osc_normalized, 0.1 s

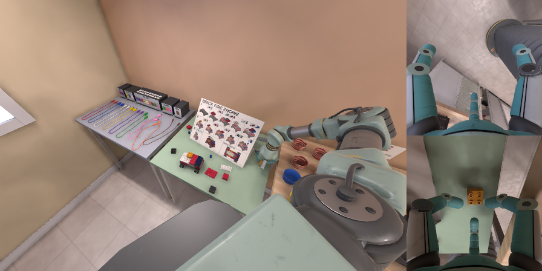R 298 -579 36, 0 0 -100, -100 3 0, 43, tips 0 -30 132, 25 15 133, -26 15 132. L 270 407 429, 0 0 -100, 25 -97 0, 142, tips 0 82 147, 71 -41 147, -71 -41 147. Base. Head -31 45. Camera 93 -42 726, 60 -36 -71, -51 -86 0

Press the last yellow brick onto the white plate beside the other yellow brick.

[-0.002, -0.007, -0.033, 0.000, 0.000, 0.000, 0.39, 0.000, 0.000, 0.000, 0.000, 0.000, 0.000, 0.000, 0.000, 0.000, 0.000, 0.000, 0.000, 0.000, 0.000, 0.000, -1.00, 0.000, 0.000, 0.000, 0.000, 0.000, 0.000, 0.000, 0.000, 0.000, 0.000, 0.000, 0.000, 0.000, 0.000]
